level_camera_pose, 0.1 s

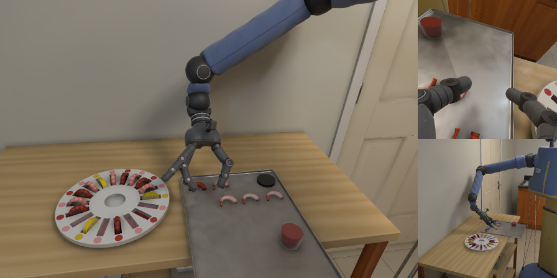R 17 487 617, 15 59 -80, -94 -16 -30, 95, tips 0 -35 175, 15 124 157, -15 41 178. Base. Camera 567, 2 49 87, 100 -3 0
R504622404515559420406484470095t500500500i500500500m500500500 B500500500

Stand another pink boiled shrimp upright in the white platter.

R514627406518546413405484472095t500500501i500502498
